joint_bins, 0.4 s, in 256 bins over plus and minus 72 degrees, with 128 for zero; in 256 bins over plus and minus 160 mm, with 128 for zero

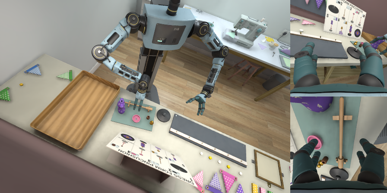R joints 55 51 -86 114 47 -77 -92, 422 -190 69, 20 -7 -98, -92 34 -21, 100, tips 19 -58 131, 19 59 131, -19 58 131, -19 -59 132. L joints 24 62 -68 83 23 38 140, 506 234 104, 66 -74 -14, -67 -66 34, 112, tips 19 66 131, 19 -66 131, -19 -66 131, -19 66 131. Torso joints 783. Base. Camera 865 -350 937, -49 21 -85, 14 98 16

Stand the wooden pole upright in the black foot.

124 126 126 122 124 133 128 151 128 139 128 128 118 128 128 118 128 128 137 128 128 128 128 128 128 128 128 255 128 128 128 128 128 128 128 128 128 128 128 128 128 128 128 128
